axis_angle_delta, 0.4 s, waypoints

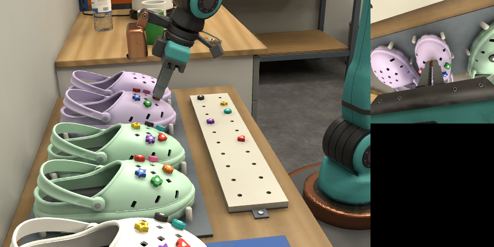R 533 316 89, 39 8 -92, -30 95 -4, 6. Camera 264 1239 446, 20 -89 -41, -98 -21 -3

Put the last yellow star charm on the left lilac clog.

position: -4.9 -5.0 1.9; rotation: -0.15 0.98 -0.13 7.2; gripper: 2.7
